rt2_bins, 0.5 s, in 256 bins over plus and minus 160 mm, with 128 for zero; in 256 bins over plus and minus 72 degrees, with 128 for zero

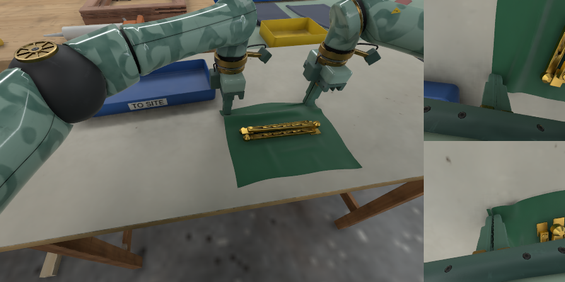R 597 -315 13, 1 0 -100, -100 -6 -1, 2. L 583 -79 13, -1 -1 -100, -100 -5 1, 0. Base. Head -5 52. Camera 210 -6 354, 61 -5 -79, -9 -100 0

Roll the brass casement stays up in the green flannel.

0 128 128 128 128 128 128 245 128 127 138 128 128 128 204 128 128 128 128 128
